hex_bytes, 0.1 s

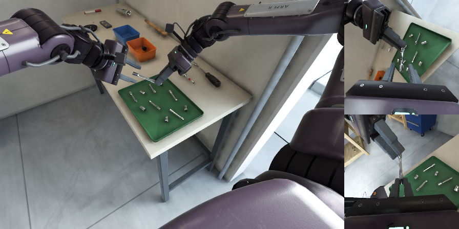R -46 388 483, -70 67 -25, -10 25 96, 11. L -123 353 474, 47 74 48, -33 66 -67, 36. Camera 579, 0 76 65, 100 0 0

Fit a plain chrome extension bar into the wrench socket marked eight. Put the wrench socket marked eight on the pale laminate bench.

800800800800800800FFF8008017E5800800800AC4
